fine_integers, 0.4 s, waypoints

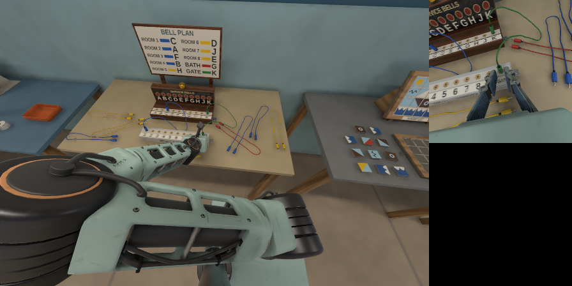R 417 265 77, 73 0 -69, 1 -100 1, 22. Base. Camera -11 144 687, 54 7 -84, 13 -99 0
41670,26508,7685,28794,165,12426,2185,0,0,0

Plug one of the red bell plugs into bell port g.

39032,26465,14003,30726,-1006,5503,2185,-2,19,-1
